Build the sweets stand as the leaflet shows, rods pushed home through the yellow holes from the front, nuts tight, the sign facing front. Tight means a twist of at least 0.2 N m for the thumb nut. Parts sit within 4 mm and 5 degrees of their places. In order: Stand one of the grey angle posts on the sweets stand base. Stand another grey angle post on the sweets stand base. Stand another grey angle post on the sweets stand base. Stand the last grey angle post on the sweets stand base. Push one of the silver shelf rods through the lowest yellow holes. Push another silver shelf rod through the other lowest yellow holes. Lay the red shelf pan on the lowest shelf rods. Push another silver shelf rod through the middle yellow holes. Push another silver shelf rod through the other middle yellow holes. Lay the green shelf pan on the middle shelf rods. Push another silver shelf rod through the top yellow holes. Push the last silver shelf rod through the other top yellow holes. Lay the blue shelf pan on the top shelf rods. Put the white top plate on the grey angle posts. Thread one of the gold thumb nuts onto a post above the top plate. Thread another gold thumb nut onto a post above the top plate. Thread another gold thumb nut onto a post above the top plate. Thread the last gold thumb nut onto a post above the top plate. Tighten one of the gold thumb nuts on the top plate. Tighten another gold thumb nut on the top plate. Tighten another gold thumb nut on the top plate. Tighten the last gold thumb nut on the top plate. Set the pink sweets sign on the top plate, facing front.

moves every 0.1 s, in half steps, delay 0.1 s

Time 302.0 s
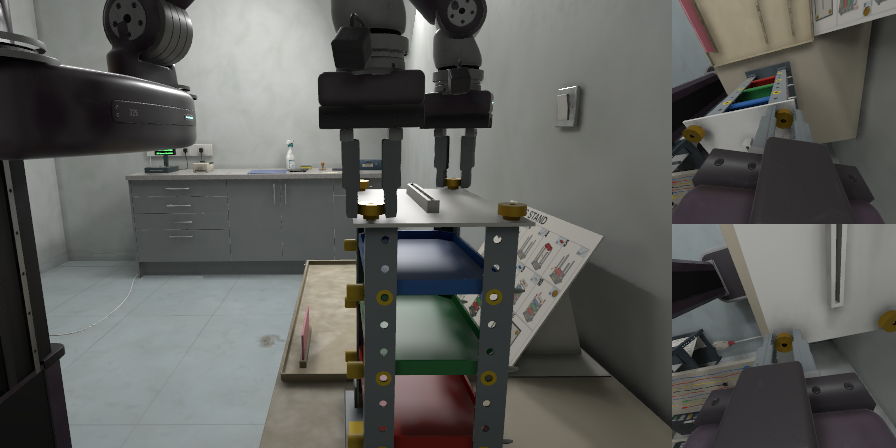C511 R507520358500600500596500473026e472402352 L543519414500600500580500440025e490417426

R497500500502622501500 L497498500500622500500
R497500500502622501500 L497498500500622500500
R497500500502620501500 L497498500502620501500
R497500500502622501500 L497498500502620501500
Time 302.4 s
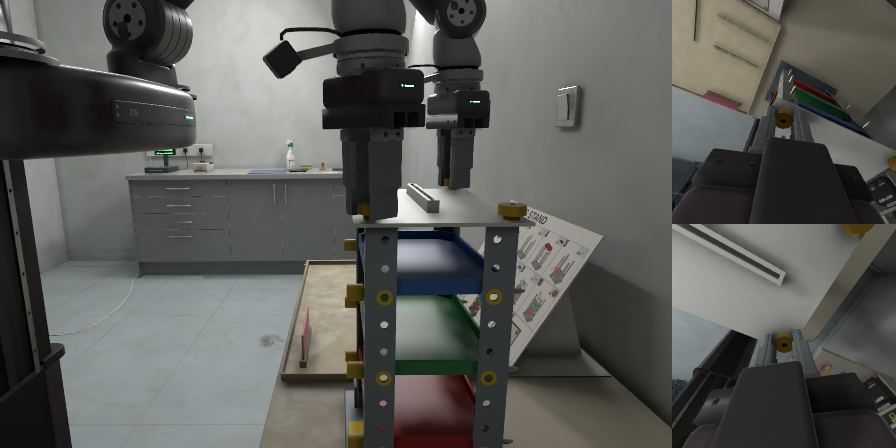C511 R507520358500600500540500408026e472402353 L543519414500600500504500400025e490417426

R497500500503622500500 L497498500502622501500
R497500500503622500500 L497498500502622501500
R497500500503622500500 L497498500502622501500
R497500500503622500500 L497498500500622500500
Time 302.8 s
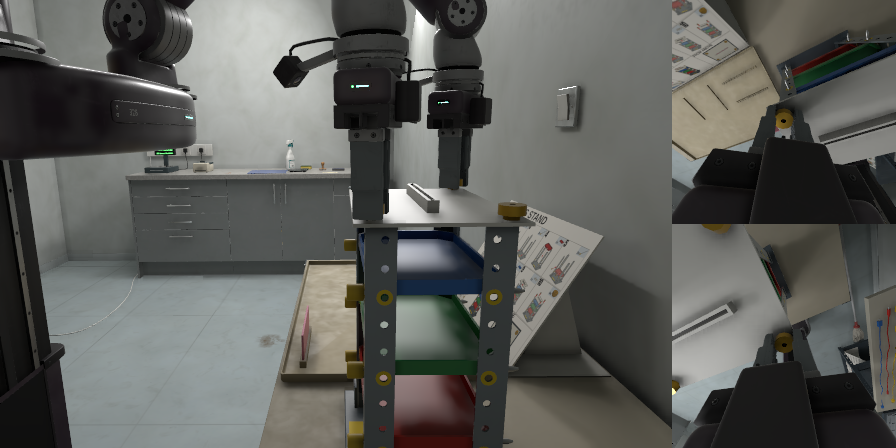C511 R507520358500600500454500411026e472402352 L543519414500600500425500434025e490418426

R497500500503622500500 L497498500500622500500
R497500500503620500500 L497498500500620500500
R497500500501620498500 L497498500500622500500
R497500500501622498500 L497498500500622500500
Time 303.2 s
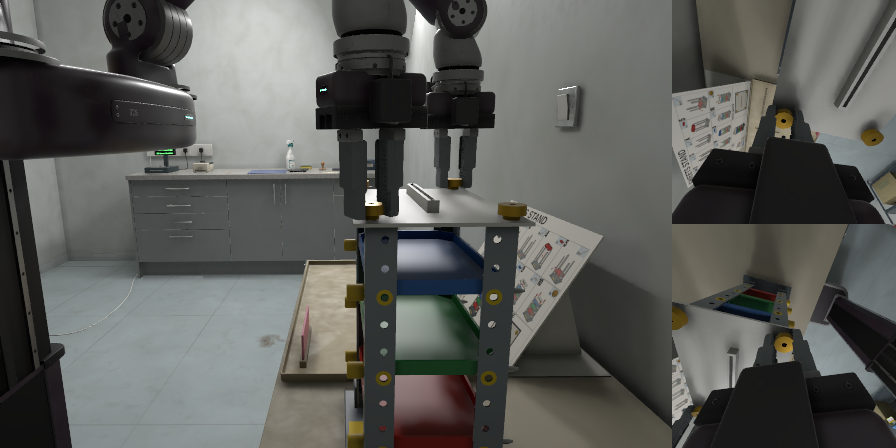C511 R507520358500600500402500480026e472402352 L542519414500600500402500517025e490418426

R497500500501622498500 L497498500500622500500
R497500500501622498500 L499498502500622500500
R497500500503614500500e500502500 L499498502500612500500e506496499
R497500500500572500500 L497498500500572500500
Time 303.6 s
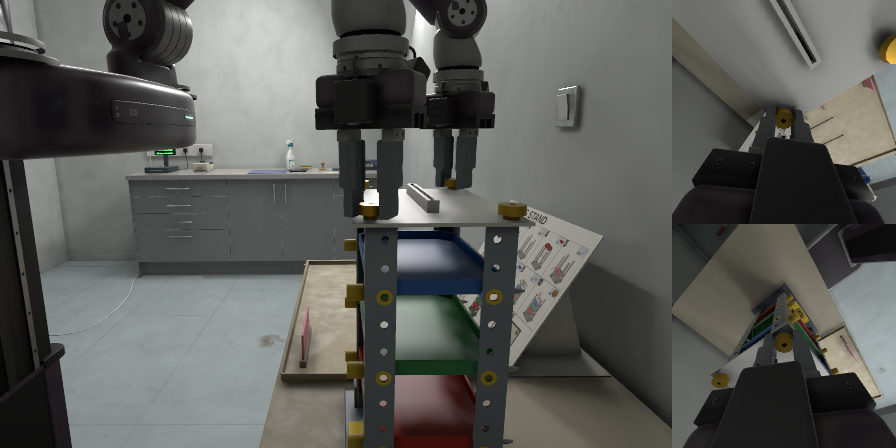C511 R507520358500600500422500562026e472402352 L542519414500600500450500586025e490417426

R499500502500526500500
R499498502500504500500
L497498500500500500500
R497498500500492500510 L497498500500492500510
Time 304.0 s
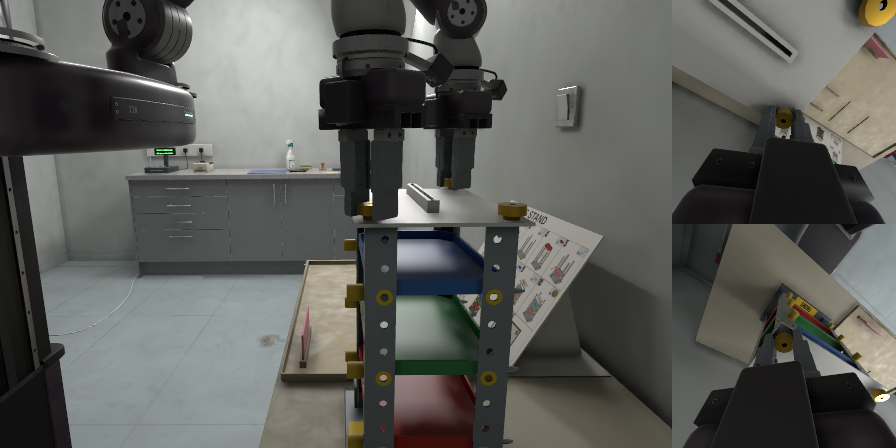C511 R507520358500600500430500571026e472402352 L542519414500600500460500592025e490417425

R497498500500450500508 L497498500500450500500
R497498500500404500500 L497498500500406500500
R497500500500382500500 L497500500500384500500
R497500500500380500500 L497498500500378500500
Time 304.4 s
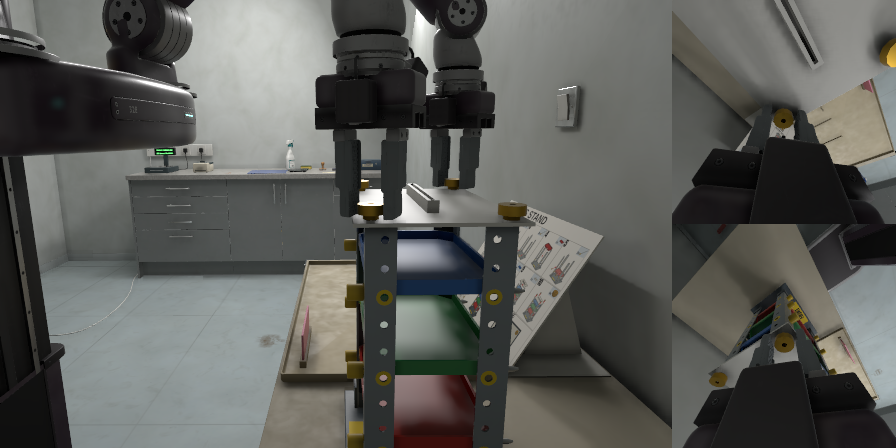C511 R507520358500600500402500522034e472402352 L542519414500600500417500556035e490417426

R498498499498380499500 L497498500500378500500
R500498500498378499500 L497498500500378500500
R497498500500378500500 L497498500500380500500
R497498500499378502500 L499498502500378500500
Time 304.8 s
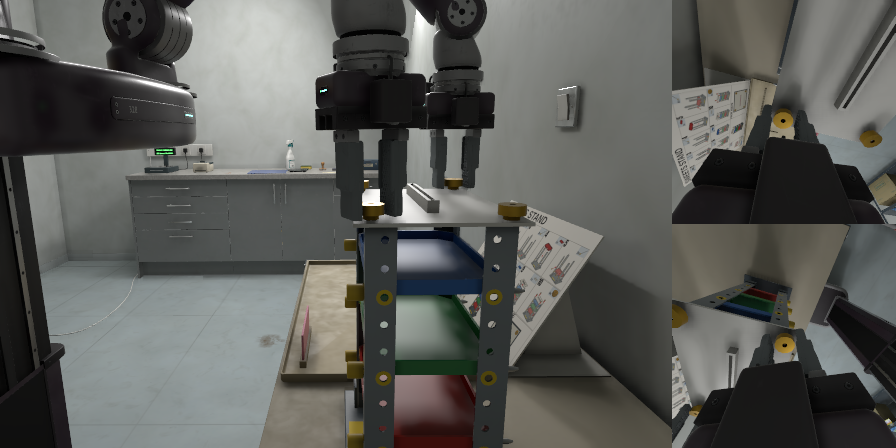C511 R507520358500600500422500438034e472402352 L542519414500600500404500471035e490417426

R497498500498378499500 L499498502500378500500
R497500500498378499500 L497498500500380500500
R497498500498380499500 L497498500500380500500
R497498500497380500500 L497498500500378500500
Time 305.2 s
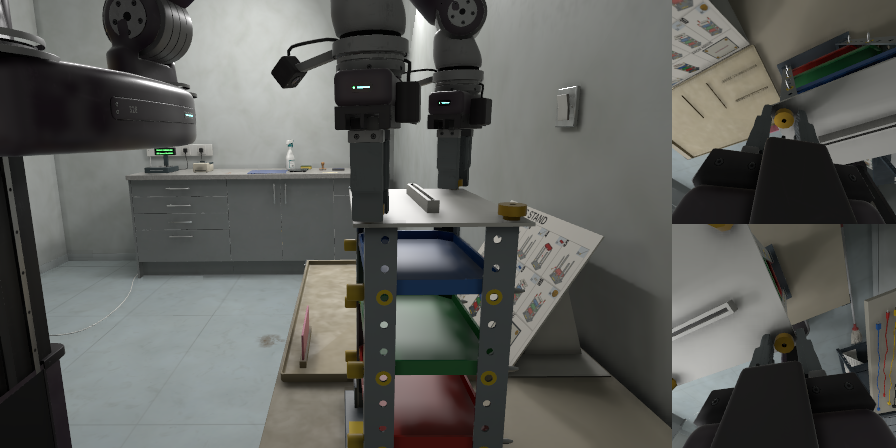C511 R507520358501600500499500400034e472402352 L542519414500600500462500407035e490417426

R497498500497378500500 L497498500500378500500
R497500500499378502500 L498498499500378500500
R497498500500380500500 L498498499500380500500
R499498502498380499500 L497498500500380500500
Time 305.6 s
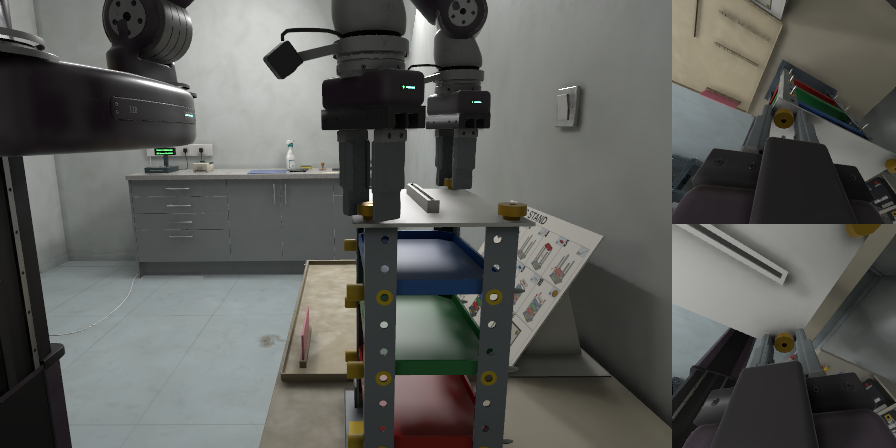C511 R507520358500600500577500436034e472402352 L543519414499600500548500413035e490417425

R497498500498378499500 L497500500500378497500
R497498500498378499500 L497498500500378497500
R497498500498380499500 L497498500500380500500
R497498500498378499500 L497498500500380500500
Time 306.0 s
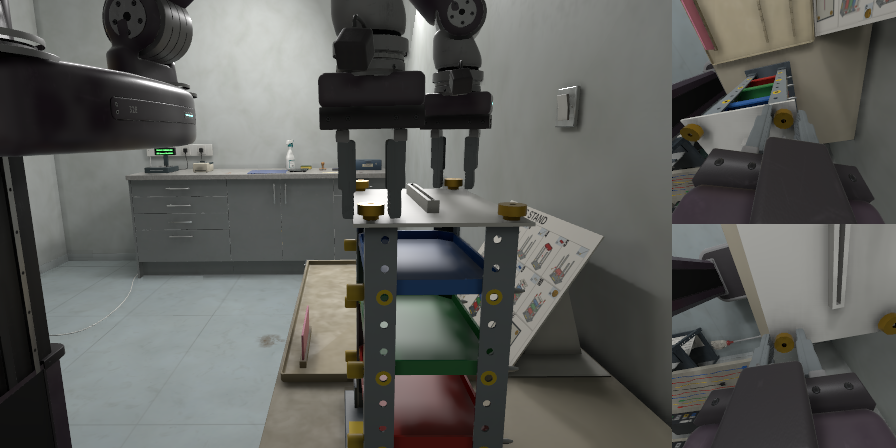C511 R507520358501600500598499520034e472402352 L542519414500600500598500482035e490417425

R498500499499378502500 L497498500500378500500
R498500499497378500500 L497498500498378499500
R497498500498380499500 L499498502498378499500
R497496500500388500500 L497498500500386500500
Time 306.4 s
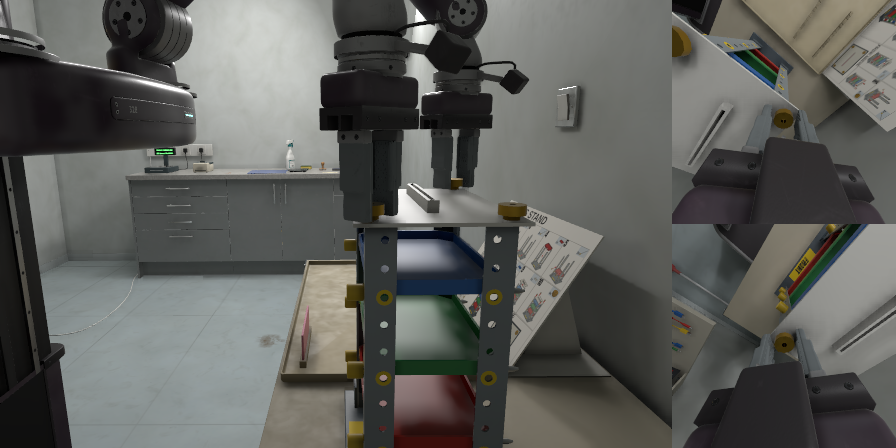C511 R507520358500600500546500589034e472402353 L543519414500600499576500566035e490417426

R497498500500428500500 L497498500500428500500
R497500500500480500487 L497498500501482498487
R497498500501544498500 L497498500501546498500
R497498500501594498500 L497498500500594500500
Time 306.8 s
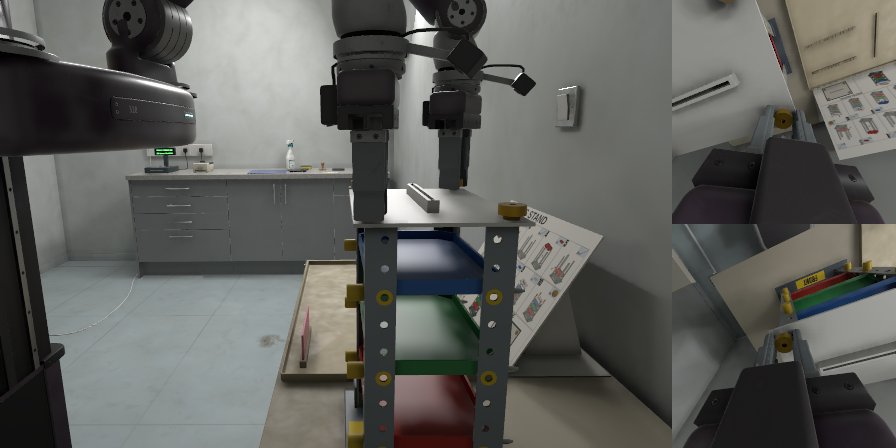C511 R507520358500600500529500596026e472402352 L542519414500600500563500578026e490417426

R497498500500618500500 L497498500500618500500
R497498500502622501494 L497498500500622500500
R497498500503622500500 L497498500500622500494
R497498500501622498500 L497498500500622500500
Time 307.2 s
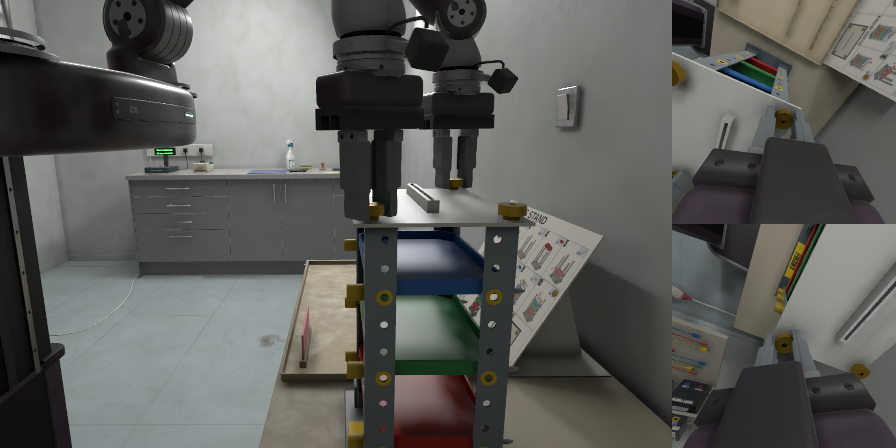C511 R507520358500600500592500539025e472402352 L543519415500600500600500502026e490417426

R497498500500622500500 L497498500502622501500
R497498500503622500500 L497498500502620501500
R497498500503622500500 L496498499500622500500
R497498500503622500500 L496498499500622500500
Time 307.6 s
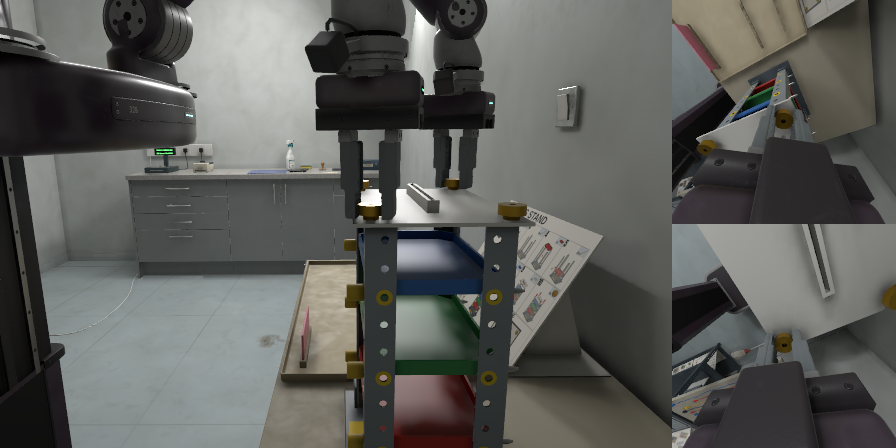C511 R507520358500600500588500453025e472402352 L543519414500600500565500424026e490417426

R497498500502620501500e497504500 L497498500500622500500
R497498500502620501500 L497498500500620500500
R497498500503622500500 L497498500500620500500
R497498500503622500500 L497498500500622500500
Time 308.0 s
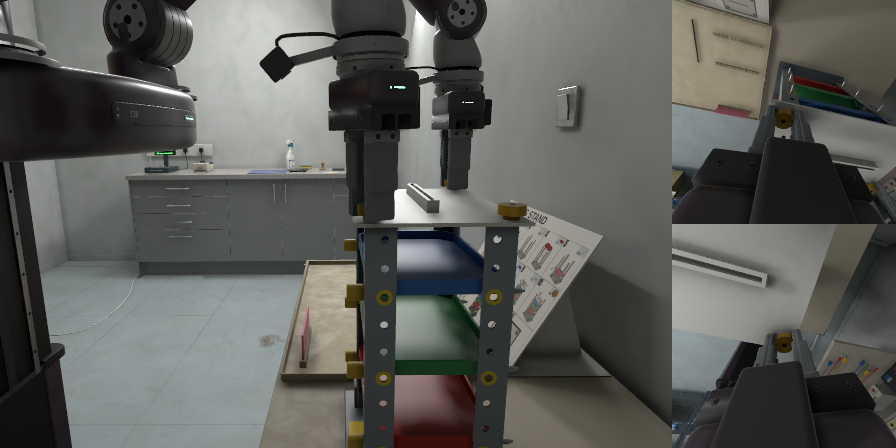C511 R507520358500600500519499402025e472402352 L543519414500600500482500402026e490417426

R497498500503622500500 L497500500500622500500
R497498500503622500500 L497500500500622500500
R497498500503622500500 L497500500500622500500
R499498502503622500500 L496500502500622500500
